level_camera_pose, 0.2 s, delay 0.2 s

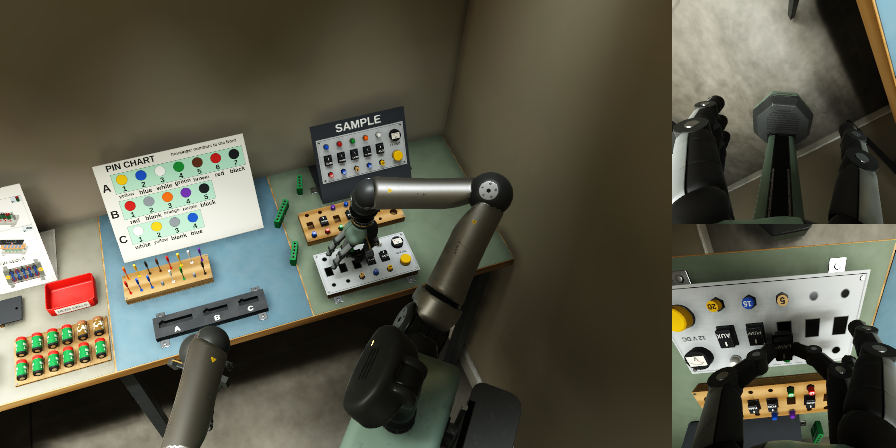R 61 1453 973, -5 100 -1, -95 -5 -31, 14, tips 0 -17 144, 23 78 145, 0 15 146, -23 78 145. L -290 1438 555, 0 100 0, 38 0 93, 126, tips 0 76 145, 23 -74 147, 0 -74 147, -23 -74 147. Base. Camera 2385, 0 80 59, 100 0 0
R515863493495600499405495469014t500500500i500500500m500500500r500500500 L427860389500600500538500593126t500500500i500500500m500500500r500500500 B500500500

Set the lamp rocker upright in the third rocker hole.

R515867492495600498405495469000t500514494i500499500m500478489r500499500
